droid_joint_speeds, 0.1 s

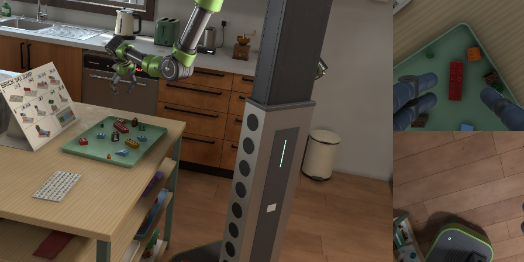R joints 67 4 89 40 -96 81, 307 -571 143, 4 -6 -100, -83 -56 0, 126, tips 0 -75 146, 12 74 147, -12 74 147. L joints 18 14 83 41 -96 74, 585 307 194, 23 3 -97, 4 -100 -3, 44, tips 0 31 146, 12 -30 147, -12 -30 147. Torso joints 816. Base. Camera -1173 1130 814, 75 -54 -38, -54 -83 12

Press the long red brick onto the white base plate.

[0.01, 0.00, 0.01, 0.01, -0.01, -0.01, 0.00, 0.000, 0.000, 0.000, 0.000, 0.000, 0.000, 0.000, 0.000, 0.000, 0.03, 0.21, -0.74, -0.05, 0.11, -0.08, 0.64, 0.000, 0.000, 0.000, 0.000, 0.000, 0.000, 0.000, 0.000, 0.000, 0.000, 0.000, 0.000, 0.00]
